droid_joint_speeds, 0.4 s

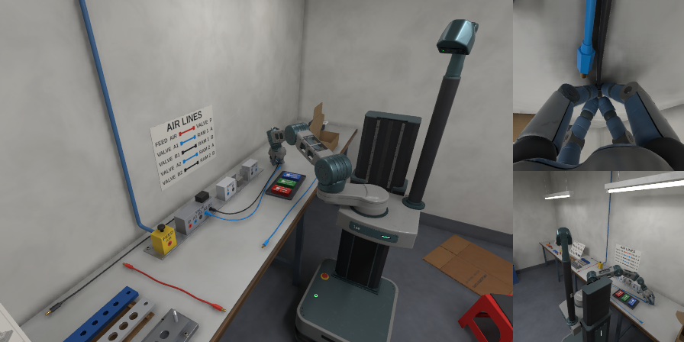R joints 71 50 67 55 28 26 -21, -332 -615 29, -58 -16 -80, -36 -83 43, 6, tips 0 -14 161, 19 0 162, 0 11 159, -11 0 159. Torso joints 554. Base. Camera 1150 93 822, -76 -45 -47, -51 86 -1

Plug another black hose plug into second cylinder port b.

[0.00, 0.00, 0.00, 0.00, 0.00, 0.00, 0.00, 1.00, 0.000, 0.088, -0.076, -0.115, 0.000, -0.126, 0.000, -0.117, -0.122, 0.118, 0.000, -0.122, 0.000, 0.000, 0.000, 0.000]
